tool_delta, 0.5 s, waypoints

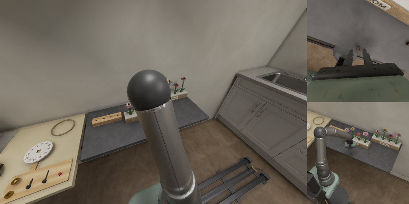R 14 594 470, 0 100 0, 66 0 75, 29. Base. Camera 665, 0 63 78, 100 0 0

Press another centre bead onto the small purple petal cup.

R500500558500500507500 B500500500
